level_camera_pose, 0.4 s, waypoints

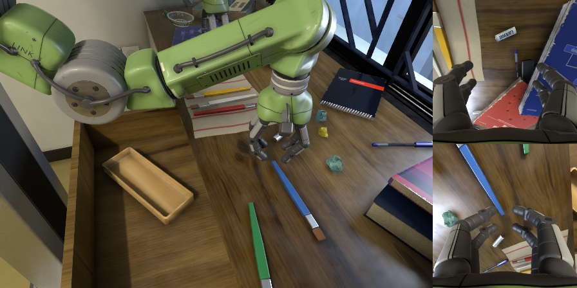R 118 402 403, 0 100 1, -99 0 14, 26, tips 18 -21 147, 18 21 146, -18 21 147, -18 -21 147. L -3 367 839, 0 100 0, -27 0 96, 110, tips 18 63 147, 18 -63 147, -18 -63 147, -18 63 147. Base. Camera 1256, 0 69 72, 100 0 0
R530600351500600501401500514026t500500500i500500500m500500500r500500500 L499592460500600500473500596110t500500500i500500500m500500500r500500500 B500500500

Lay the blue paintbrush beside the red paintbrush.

R539601327500600500405500469026m500501500 L499592460500600500473500596111
